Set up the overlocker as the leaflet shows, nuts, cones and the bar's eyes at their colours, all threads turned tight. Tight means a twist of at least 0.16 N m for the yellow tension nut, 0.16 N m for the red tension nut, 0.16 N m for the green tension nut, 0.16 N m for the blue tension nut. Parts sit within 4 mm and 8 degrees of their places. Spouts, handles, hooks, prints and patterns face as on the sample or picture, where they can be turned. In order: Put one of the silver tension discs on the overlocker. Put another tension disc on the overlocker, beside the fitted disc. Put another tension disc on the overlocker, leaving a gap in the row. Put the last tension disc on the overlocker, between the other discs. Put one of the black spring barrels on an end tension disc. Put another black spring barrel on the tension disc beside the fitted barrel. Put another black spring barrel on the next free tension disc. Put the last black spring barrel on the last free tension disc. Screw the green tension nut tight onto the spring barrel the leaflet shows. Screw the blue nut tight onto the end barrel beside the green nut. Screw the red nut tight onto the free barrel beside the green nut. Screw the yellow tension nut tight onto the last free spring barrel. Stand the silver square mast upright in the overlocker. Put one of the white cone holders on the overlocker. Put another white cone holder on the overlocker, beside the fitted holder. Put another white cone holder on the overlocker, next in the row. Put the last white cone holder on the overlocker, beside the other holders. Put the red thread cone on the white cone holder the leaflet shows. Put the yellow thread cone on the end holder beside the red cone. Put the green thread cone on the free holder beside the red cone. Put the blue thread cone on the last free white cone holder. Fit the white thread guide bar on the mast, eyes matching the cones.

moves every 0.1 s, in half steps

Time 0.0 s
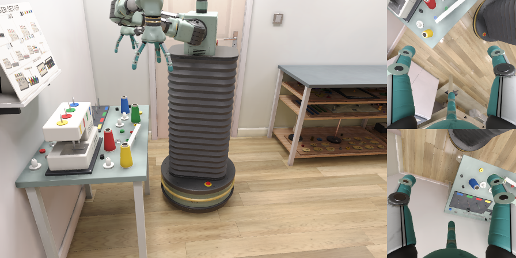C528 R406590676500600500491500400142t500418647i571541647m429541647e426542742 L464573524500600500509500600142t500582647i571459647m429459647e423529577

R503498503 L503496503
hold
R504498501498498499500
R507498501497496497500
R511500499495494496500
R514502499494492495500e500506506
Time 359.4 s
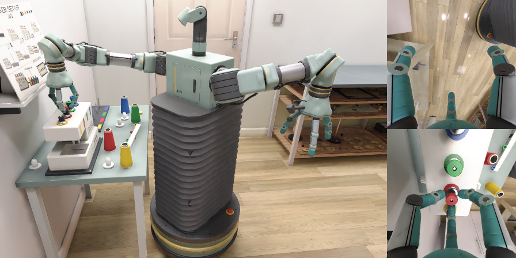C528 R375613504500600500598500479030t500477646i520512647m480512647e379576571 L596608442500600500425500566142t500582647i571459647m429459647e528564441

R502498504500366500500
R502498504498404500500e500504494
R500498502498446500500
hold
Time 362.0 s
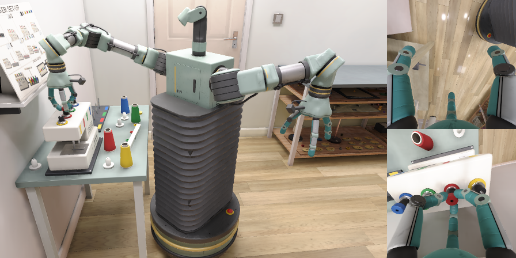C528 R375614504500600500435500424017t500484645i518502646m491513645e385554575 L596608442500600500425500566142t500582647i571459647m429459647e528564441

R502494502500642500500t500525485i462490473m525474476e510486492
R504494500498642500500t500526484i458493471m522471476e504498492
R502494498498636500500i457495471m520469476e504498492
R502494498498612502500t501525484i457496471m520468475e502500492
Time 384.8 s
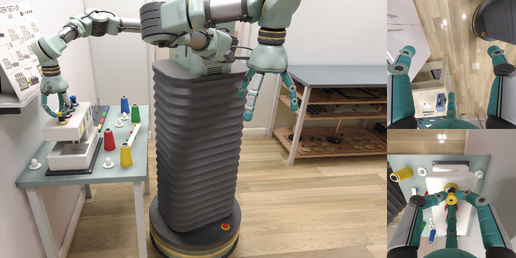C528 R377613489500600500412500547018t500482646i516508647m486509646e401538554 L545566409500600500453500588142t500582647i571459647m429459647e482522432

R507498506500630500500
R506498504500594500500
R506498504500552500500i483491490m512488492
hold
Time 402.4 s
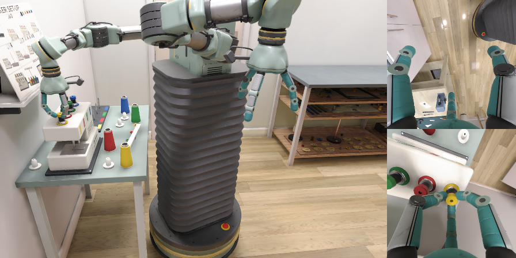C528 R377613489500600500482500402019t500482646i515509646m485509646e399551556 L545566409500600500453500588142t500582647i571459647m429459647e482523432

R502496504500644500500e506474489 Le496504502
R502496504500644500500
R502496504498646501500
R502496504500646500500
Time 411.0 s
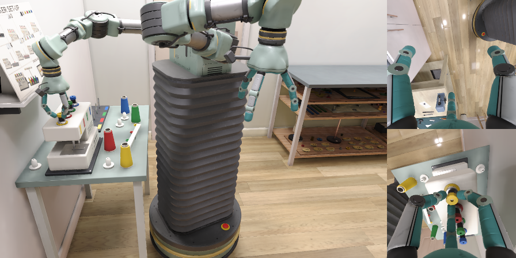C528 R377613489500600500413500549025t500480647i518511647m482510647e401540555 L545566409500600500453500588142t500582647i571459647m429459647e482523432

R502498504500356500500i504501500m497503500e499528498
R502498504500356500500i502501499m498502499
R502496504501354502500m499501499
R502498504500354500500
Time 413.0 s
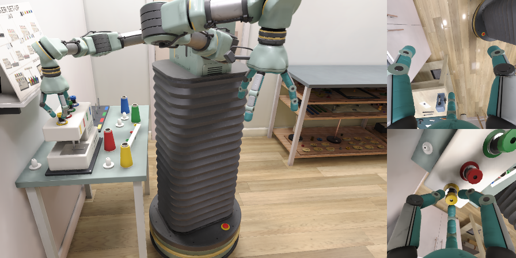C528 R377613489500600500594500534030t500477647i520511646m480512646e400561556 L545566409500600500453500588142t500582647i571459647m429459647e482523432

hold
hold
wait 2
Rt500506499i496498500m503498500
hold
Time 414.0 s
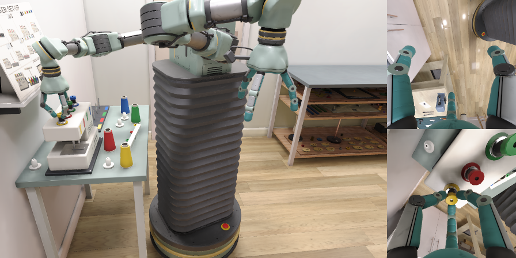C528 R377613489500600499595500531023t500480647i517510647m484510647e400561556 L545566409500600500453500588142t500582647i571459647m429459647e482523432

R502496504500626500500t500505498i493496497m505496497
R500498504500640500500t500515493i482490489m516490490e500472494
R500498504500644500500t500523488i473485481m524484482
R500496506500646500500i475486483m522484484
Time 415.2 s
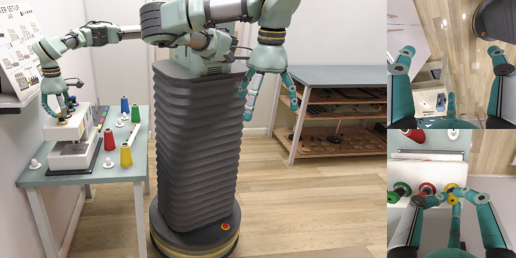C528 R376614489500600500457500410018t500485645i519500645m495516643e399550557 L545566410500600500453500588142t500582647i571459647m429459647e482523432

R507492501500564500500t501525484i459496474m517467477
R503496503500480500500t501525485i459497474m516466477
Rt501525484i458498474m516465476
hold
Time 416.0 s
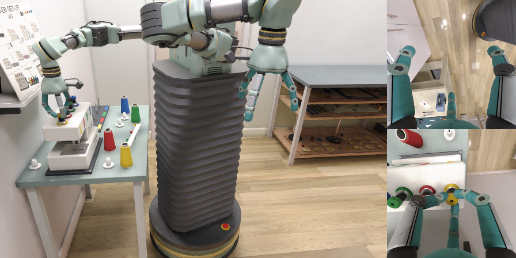C528 R377614489500600500455500410018t500484645i518503645m491514645e399550557 L545566409500600500453500588142t500582647i571459647m429459647e482523432

Rt500499500i501500500m500501500
Rt500498500i502502500m498501500
Rt500497500i502502500m496501500
Rt500495500i503505500m492500500
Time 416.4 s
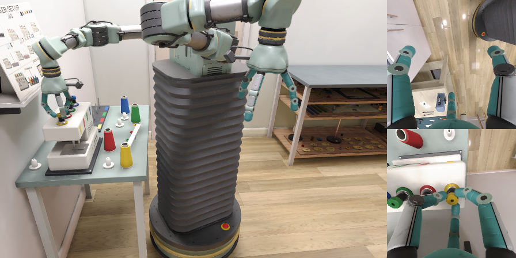C528 R377614489500600500455500411024t500481645i521504646m489516645e399550557 L545566410500600500453500588142t500582647i571459647m429459647e482523432

R502498504t500494501i503506501m491501501
Ri501507501m491498502
R502498504m494497502
Ri499503500
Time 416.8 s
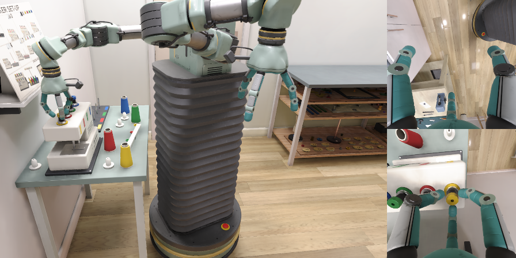C528 R377614489500600500455500411033t500476646i522511647m479514647e399550557 L545566409500600500453500588142t500582647i571459647m429459647e482523432

Rm498498500
Ri500501500
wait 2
R502480504
R502464506
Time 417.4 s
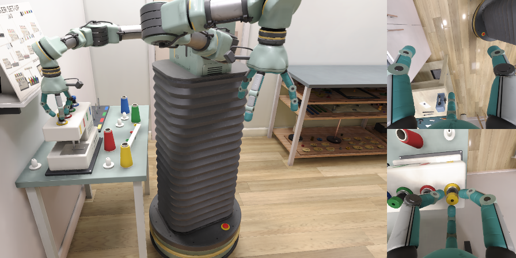C528 R377613489500600500455500411034t500475646i522512646m478513646e399550557 L545566409500600500453500588142t500582647i571459647m429459647e482523432

R511454517
R523458530
R533468543
R535476548
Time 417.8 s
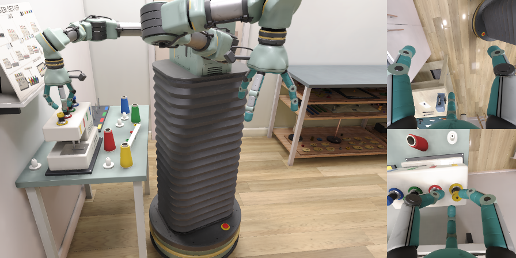C528 R380607493499600500455500411034t500475646i522512646m478513646e396545562 L545566409500600500453500588142t500582647i571459647m429459647e482523432

R526486537
R515492522
hold
hold
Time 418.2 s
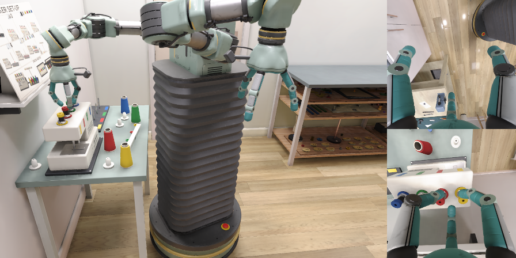C528 R382606497500600500455500411034t500475646i522512646m478513646e394544567 L545566410500600500453500588142t500582647i571459647m429459647e482523432

hold
R502496504
hold
hold
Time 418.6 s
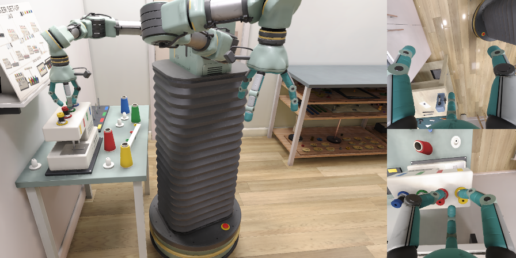C528 R382606497500600500455500411034t500475646i522512646m478513646e394544567 L545566409500600500453500588142t500582647i571459647m429459647e482523432

Rt500497501i502502501m497501501
Rt500483505i514509504m486508504
Rt500463505i532519505m468518505
Rt500452501i542524501m458524501
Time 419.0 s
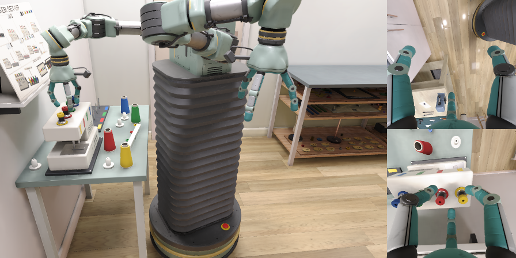C528 R382605497500600500455500411079t500451652i541524652m459524652e394543567 L545566409500600500453500588142t500582647i571459647m429459647e482523432

Rt500458496i537521496m463521496
hold
hold
hold
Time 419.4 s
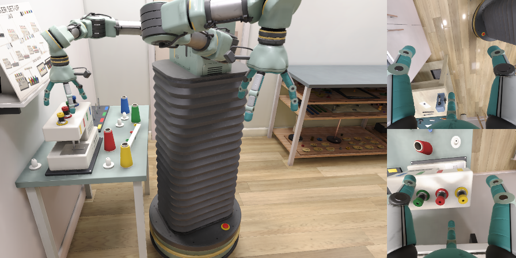C528 R382605497500600500455500411142t500418647i570540647m430540647e394543567 L545566409500600500453500588142t500582647i571459647m429459647e482523432

Rt500499499
Rm499501500
B498497504
B494489518
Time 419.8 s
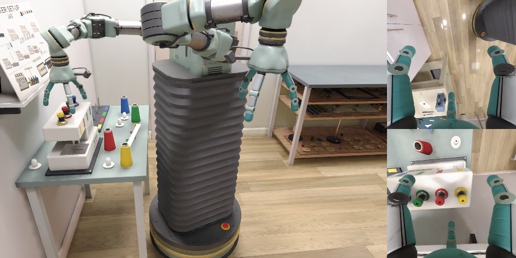C528 R383606496500600500455500411142t500418646i570541647m429541647e394543567 L546567410500600501453499588142t500582647i571459647m429459647e482523432

B487478537
B482469553
B479463562
B479462563
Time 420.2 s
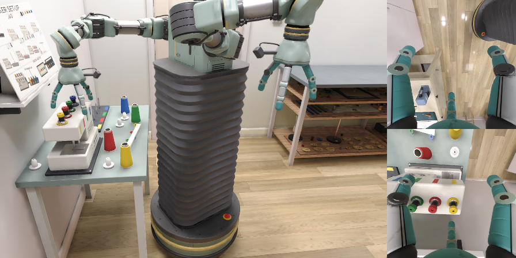C528 R394605493500600500469500405142t500418646i570541647m429541647e394543565 L569566432500600500440500580142t500582647i571459647m429459647e499522442

B481466556
B486476541
B493487522
hold
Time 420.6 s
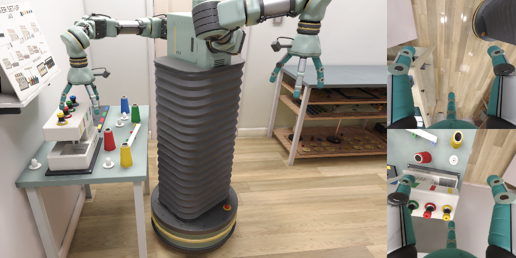C528 R401605492500600500479500402142t500418646i570541647m429541647e395544561 L580566449500600500432500574142t500582647i571459647m429459647e513523453

hold
hold
hold
hold
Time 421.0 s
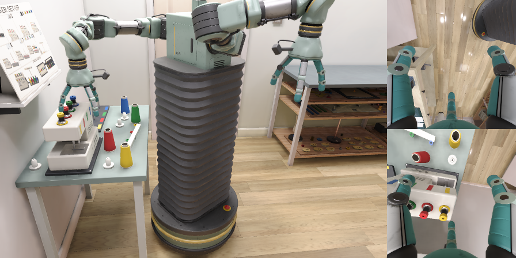C528 R401606490500600500479500402142t500418646i570541647m429541647e395544561 L581567447500600501432499574142t500582647i571459647m429459647e514523453

hold
hold
hold
hold
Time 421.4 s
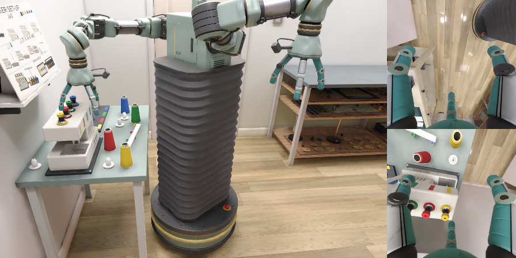C528 R401605491500600500479500402142t500418646i570541647m429541647e395544562 L580566448500600500432500574142t500582647i571459647m429459647e513523453

hold
hold
hold
Rt500502500i499499500m502499500
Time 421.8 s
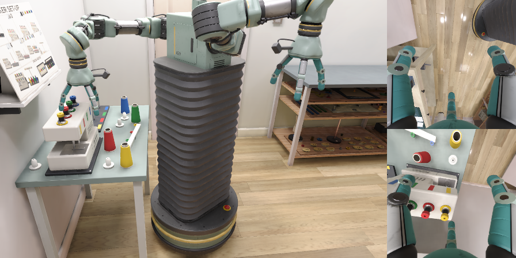C528 R401605491500600500479500402142t500418646i570541647m429541647e395543562 L581566448500600500432500574142t500582647i571459647m429459647e514523453

Rt500511500i491495500m509495500
Rt500513500i490494500m510494500
Rt500511500i490495500m509494500
Rt500508500i491495500m509495500
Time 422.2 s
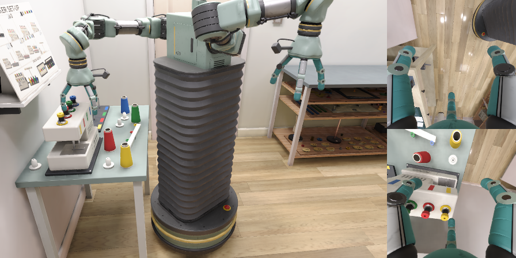C528 R401606491500600500479500402122t500431647i559534647m440535647e395543561 L581566447500600500432500574142t500582647i571459647m429459647e513523453

Rt500506500i491495500m509495500
Rt500505500i491494500m509495500
Rt500505500i491495500m509495500
Rt500506500i491494500m509495500
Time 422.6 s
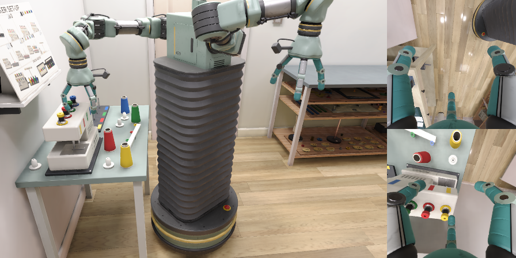C528 R401605491500600500479500402101t500438647i549528647m450529647e395544561 L581566448500600500432500574142t500582647i571459647m429459647e513523453

Rt500508500i490495500m509495500
Rt500508500i490494500m509494500
Rt500508500i490494496m510494497
Rt500508500i490494491m510494493
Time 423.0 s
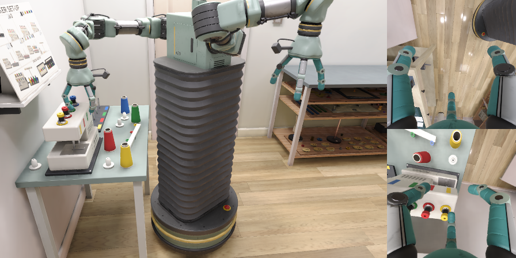C528 R401605491500600500479500402077t500447647i537521645m461522646e395544561 L581566448500600500432500574142t500582647i571459647m429459647e513523453

Rt500508500i490494487m511494489
Rt500511496i490495489m511494488
Rt500512492i490495494m510495492
Rt500512489i496498498m508496496
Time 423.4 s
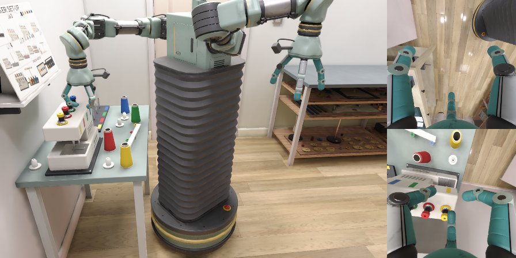C528 R401605491500600500479500402049t500461642i525515633m474515634e395544561 L581566448500600500432500574142t500582647i571459647m429459647e513523453

Rt500512489i497498499m502499498
Rt500510493i498498499m503498499
Rt500508496
Rt500502501i498499499
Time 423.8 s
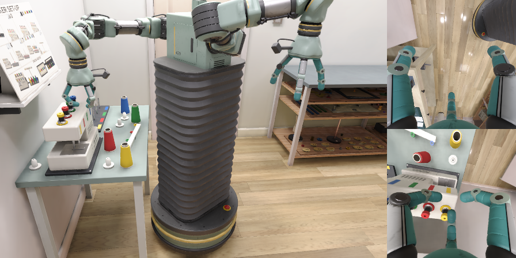C528 R401605491500600500479500402037t500473633i523513632m478513632e395544561 L581566448500600500432500574142t500582647i571459647m429459647e513523453

Ri491495496m509495496
Rt500495501i499500500m500500501
Rt500503499m499500501
Rm496502502
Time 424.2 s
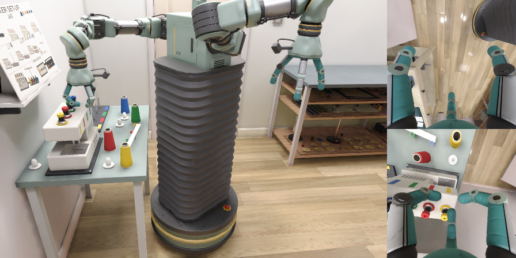C528 R401605491500600500479500402034t500472634i520512632m480512632e395544561 L581566448500600500432500574142t500582647i571459647m429459647e513523453

hold
hold
hold
R501496504
hold
hold
hold
R501496504
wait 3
R500496502
hold
hold
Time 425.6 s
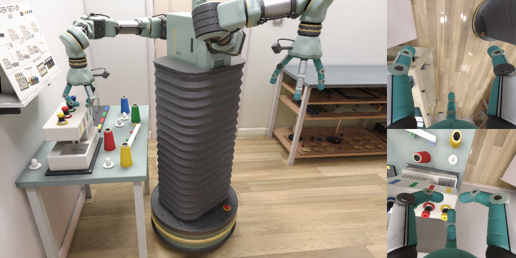C528 R401605491500600500479500402034t500475633i521513632m478512633e395543561 L581566448500600500432500574142t500582647i571459647m429459647e513523453

R503496504
hold
R497500521498494500500
R489508542496484503500
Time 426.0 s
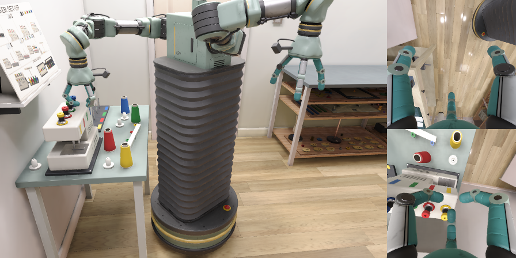C528 R401605492500600500480500402034t500475633i521513632m478512633e394543562 L581566447500600500432500574142t500582647i571459647m429459647e513523453

R480516577495468505500
R471520613493454507500
R464524640493442507500
R460524653491436509500
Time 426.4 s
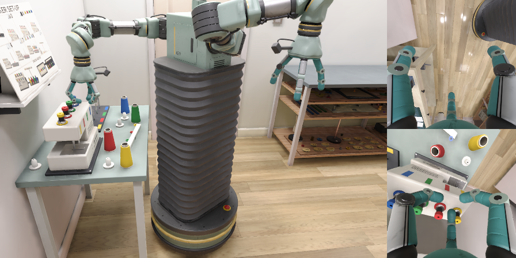C528 R396609509496600495506495400034t500475633i521513632m478512633e385546578 L580566448500600500432500574142t500582647i571459647m429459647e513523453

R460526657491434511500
R460526657492434513500
R457528651492436513500
R457528645494438515500
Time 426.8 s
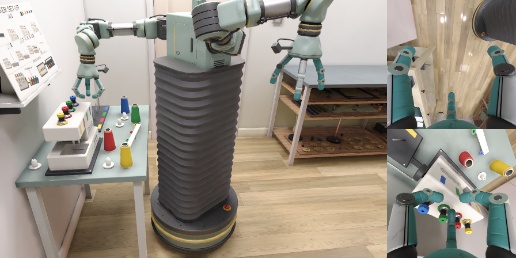C528 R389614534492599487542492410034t500475633i521513632m478513633e377553606 L581566448500600500432500574142t500582647i571459647m429459647e514523453

R455530631494446513500 L500498502
R455530615496452513500
R451536599497456510500
R443544588499458510500
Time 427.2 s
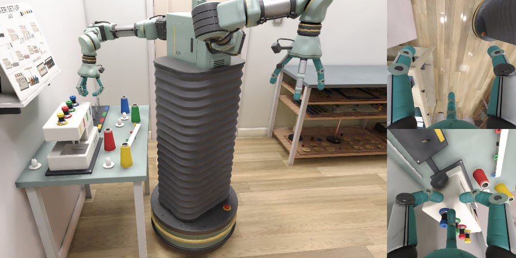C528 R381619552490598482566493425034t500475633i521513632m478513633e378559630 L580566448500600500432500574142t500582647i571459647m429459647e514523453

R436554581503458510500
R429564576505458509500
R423576573505454509500
R415588574507450509500
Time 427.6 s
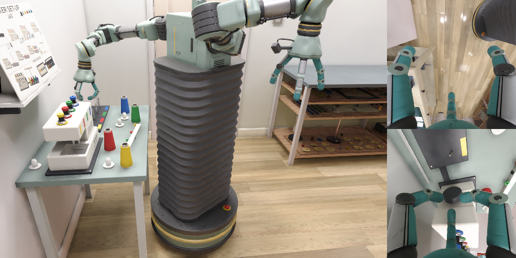C528 R369630564490598482582498443034t500475633i521513632m478513633e381564644 L580566448500600500432500574142t500582647i571459647m429459647e513523453

R409598573508446511500
R405602571510446511500
R406602567510446511500
R409598562511448509500
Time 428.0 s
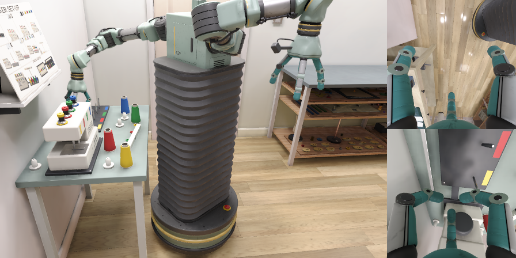C528 R353647576490598484595505470034t500475633i521513632m478513633e384570649 L580566448500600500432500574142t500582647i571459647m429459647e513523453

R414592554513452506500
R419586545515454506500
R424580538519458504500
R430576534522460501500
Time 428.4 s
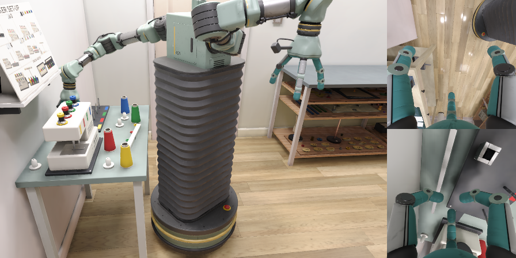C528 R340662583491599490600509496034t500475633i521513632m478513633e384576643 L580566448500600500432500574142t500582647i571459647m429459647e513523453

R441564528520466499500
R455552522518472500500
R472532516512482500500
R485514510
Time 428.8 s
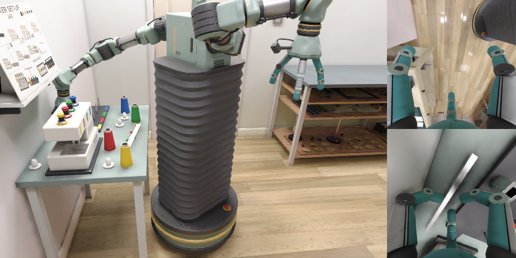C528 R332671587493600498599507512034t500475633i521513632m478513633e384582633 L580566448500600500432500574142t500582647i571459647m429459647e513523453

hold
R500498502
hold
Rt500499499
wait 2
